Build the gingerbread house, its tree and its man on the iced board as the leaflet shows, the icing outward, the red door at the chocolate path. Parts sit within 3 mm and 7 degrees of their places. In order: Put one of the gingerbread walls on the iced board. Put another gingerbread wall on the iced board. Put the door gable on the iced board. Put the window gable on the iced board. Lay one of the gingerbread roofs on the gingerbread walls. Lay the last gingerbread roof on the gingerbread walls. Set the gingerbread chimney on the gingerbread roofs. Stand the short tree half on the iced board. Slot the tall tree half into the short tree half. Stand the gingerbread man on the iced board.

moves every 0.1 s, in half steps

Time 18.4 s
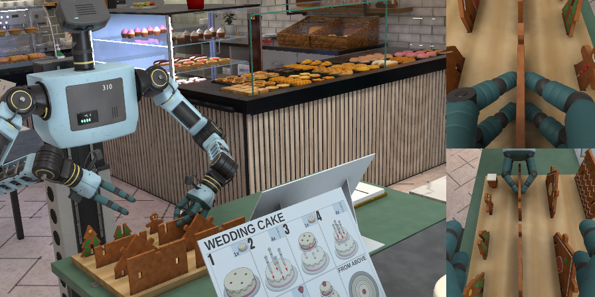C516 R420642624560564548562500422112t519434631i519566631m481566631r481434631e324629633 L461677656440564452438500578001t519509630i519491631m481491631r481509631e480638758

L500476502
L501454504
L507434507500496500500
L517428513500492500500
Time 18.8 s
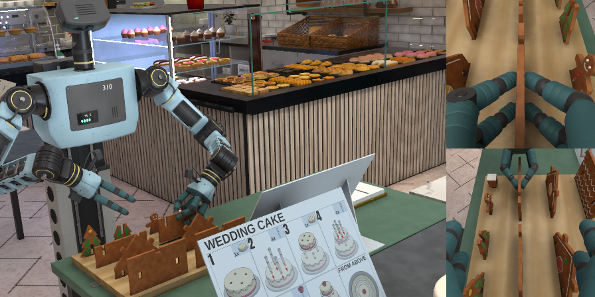C516 R420642624560564548562500422112t519434631i519566631m481566631r481434631e324629633 L461670657441564452437500578001t519509630i519491631m481491631r481509631e482636759

L545430527500482500500
L573436544500472500500
L597440558500464500500
L611444568500458500500
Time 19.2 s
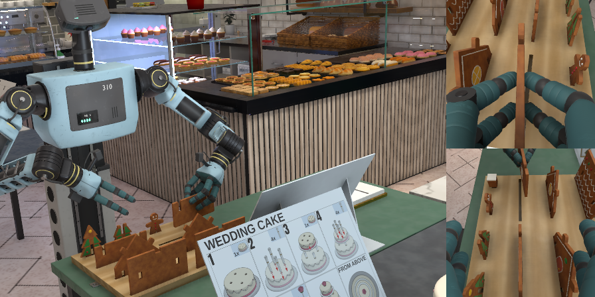C516 R420642624560564548562500422112t519434631i519566631m481566631r481434631e324629633 L472660663448564444426500568001t519509630i519491631m481491631r481509631e485632767

L616446571500456500500
L620450571500454500500
L620456571500454500500
L622462572500454500500
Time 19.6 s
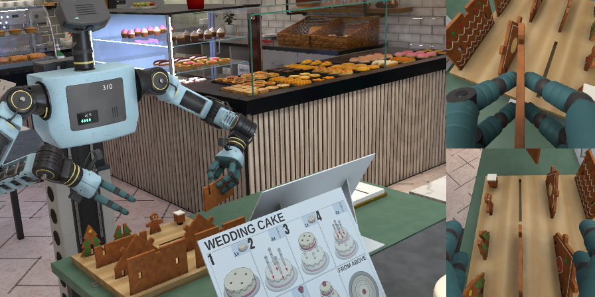C516 R420641624560564548562500422112t519434631i519566631m481566631r481434631e324629633 L491653673463564433412500548001t519509630i519491631m481491631r481509631e487623782

L622470572500452500500
L624476574500452500500
L626484574500450500500
L626490574500450500500
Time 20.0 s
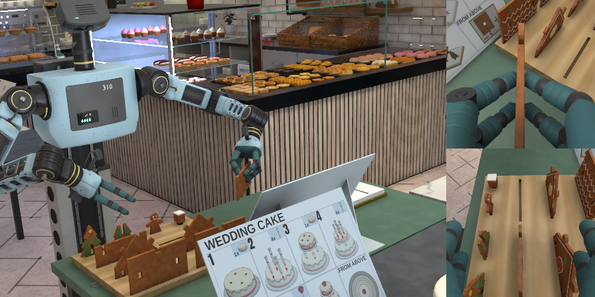C516 R421641624560564548562500422112t519434631i519566631m481566631r481434631e324629633 L511649684481564426403499524001t519509630i519491631m481491631r481509631e486614793

L628496573500450498500e484474539
L626500574500450498500e483488529
L627504575502450498500
L627508575502450500500
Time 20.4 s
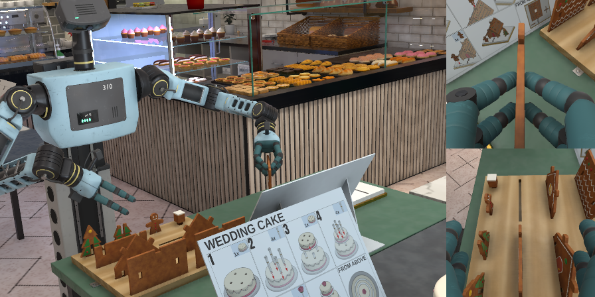C516 R421641624560564548562500422112t519434631i519566631m481566631r481434631e324629633 L531649695501564423400500498001t519509630i519491631m481491631r481509631e484611798

L627516575502450500500
L626524574500450500500
L626530574500450500500e505500495
L624536572500450500500
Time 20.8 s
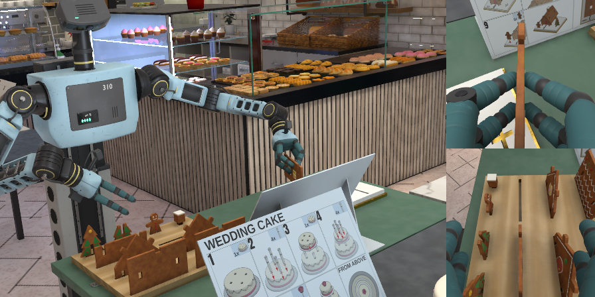C516 R421642624560564548562500422112t519434631i519566631m481566631r481434631e324629633 L551652707520564426404499473001t519509630i519491631m481491631r481509631e483612799

L622542572502450498500
L622548570502450498500
L617552569502452498500
L609556564502456500500
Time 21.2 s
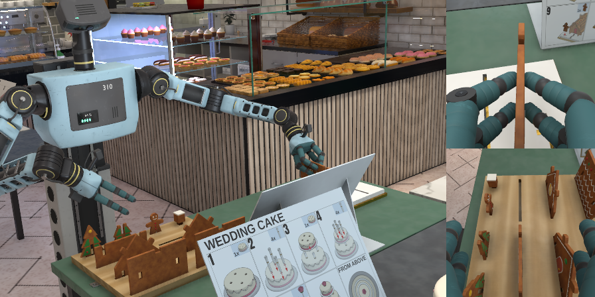C516 R421641624560565548562500422112t519434631i519566631m481566631r481434631e324629633 L570659717538564433413499450001t519509630i519491631m481491631r481509631e485613796

L588560554502464500500
L564560540502472500500
L536548522
hold
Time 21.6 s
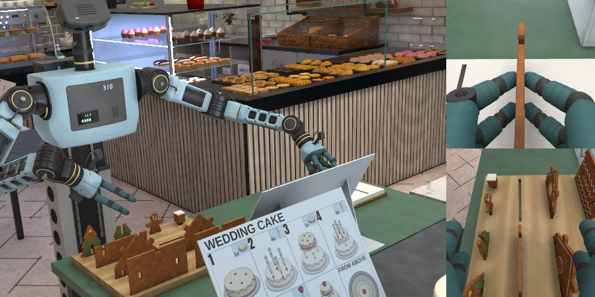C516 R421641624560565548562500422112t519434631i519566631m481566631r481434631e324629633 L581668724547564439421499438001t519509630i519491631m481491631r481509631e487617790

L503514504
hold
Lt500489496
hold
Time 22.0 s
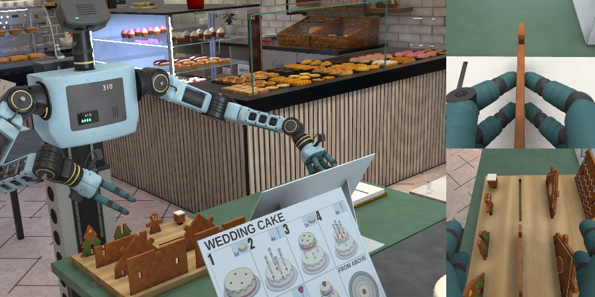C516 R421641624560565548562500422112t519434631i519566631m481566631r481434631e324629633 L581669724548564440422500437001t519509631i519491631m481491631r481509631e487618789

hold
hold
hold
L496496501
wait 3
L496502499498500498500
L495506497498498498500
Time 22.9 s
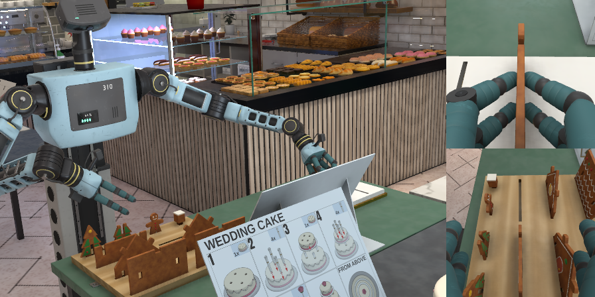C516 R421641624560564548562500422112t519434631i519566631m481566631r481434631e324629633 L581669724548564440422500437001t519509631i519491631m481491631r481509631e487618789

L495508497
hold
hold
hold
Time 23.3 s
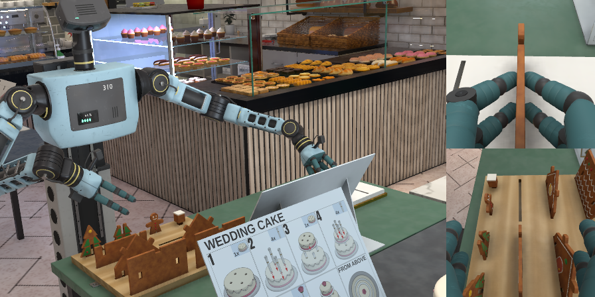C516 R421641624560564548562500422112t519434631i519566631m481566631r481434631e324629633 L581670723549564440423500437001t519509631i519491631m481491631r481509631e486619788

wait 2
L498502500
L498506500500502498500
L498510500
L498512500
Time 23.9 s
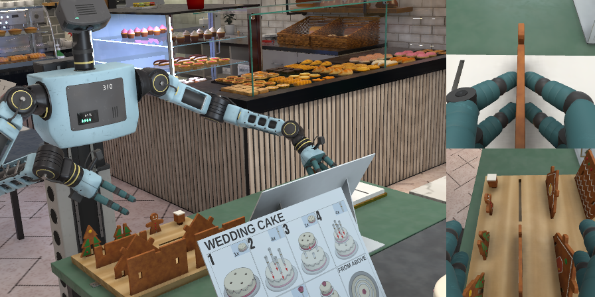C516 R421641624560564548562500422112t519434631i519566631m481566631r481434631e324629633 L581671723548563440422500437001t519509631i519491631m481491631r481509631e486620788

L498512500
L496514501
L496514501
L496514501
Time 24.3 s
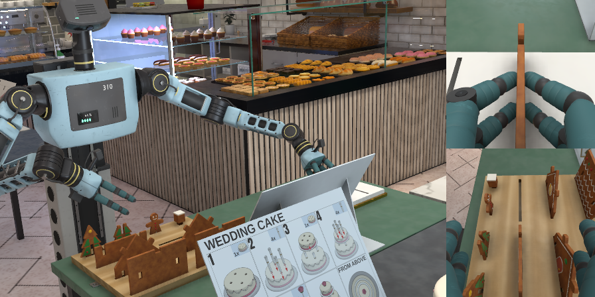C516 R421641624560564548562500422112t519434631i519566631m481566631r481434631e324629633 L581674723548563440422500437001t519509631i519491631m481491631r481509631e486621787

L498510500
L498506500
hold
hold
